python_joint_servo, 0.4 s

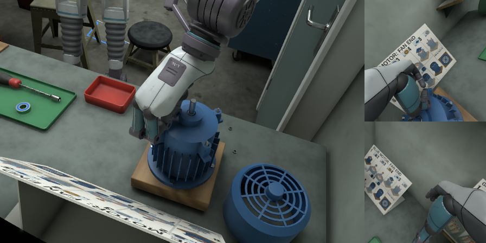R joints 84 37 -61 116 47 -97 64, 682 -71 364, 0 0 -100, 100 0 0, 119, tips 21 -14 152, 30 130 154, 6 130 155. L joints 114 59 -121 96 94 -35 -2, 723 325 181, -7 5 -100, -80 59 8, 1, tips 25 -43 133, 27 -74 135, 9 -54 93. Torso joints 538. Base. Camera 1102 329 621, -68 6 -73, -4 99 12
right.servo_j([1.465, 0.650, -1.073, 2.017, 0.817, -1.694, 1.117])
right.gripper.move(0.119)
right.move_thumb(0.021, -0.014, 0.152)
right.move_index(0.030, 0.130, 0.154)
right.move_middle(0.006, 0.130, 0.155)
left.servo_j([1.991, 1.023, -2.120, 1.673, 1.644, -0.609, -0.032])
left.gripper.move(0.001)
left.move_thumb(0.025, -0.043, 0.133)
left.move_index(0.027, -0.074, 0.135)
left.move_middle(0.009, -0.054, 0.093)
torso.move(0.538)
base.move(0.000, 0.000, 0.000)

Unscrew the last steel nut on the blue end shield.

right.servo_j([1.466, 0.650, -1.073, 2.017, 0.817, -1.695, 1.118])
left.servo_j([1.985, 1.027, -2.116, 1.668, 1.656, -0.606, -0.046])
left.gripper.move(0.000)
left.move_thumb(0.024, -0.047, 0.133)
left.move_index(0.028, -0.069, 0.135)
left.move_middle(0.009, -0.054, 0.092)
